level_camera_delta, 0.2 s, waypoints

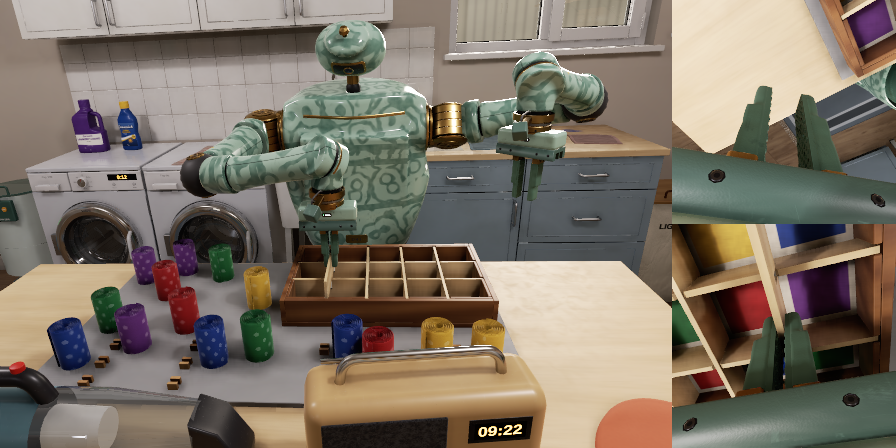R -29 417 849, 0 100 0, -100 0 8, 4. L 351 291 856, -1 100 0, -66 0 75, 20. Base. Camera 504, -2 37 93, 100 4 0

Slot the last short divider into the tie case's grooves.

R499511500500500500496 L500500500 B500500500
